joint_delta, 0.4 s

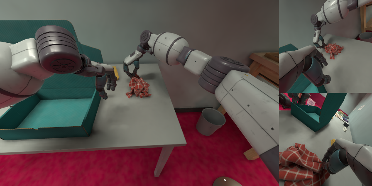R joints 115 18 -77 51 109 -77 -65, 918 -15 65, 0 -2 -100, -6 100 -2, 0, tips 21 52 151, 30 69 154, 6 69 153. L joints 108 52 -65 132 60 -85 55, 628 100 167, 1 0 -100, -94 35 -1, 39, tips 21 -28 153, 30 -88 155, 6 -88 155. Torso joints 334. Base. Head -5 42. Camera 248 -7 490, 74 -7 -67, -9 -100 0

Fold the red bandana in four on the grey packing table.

R534569487621502547647500t503521491i500486495m500495498 L501499500500500499500501t500500500i500500500m500500500 E499499
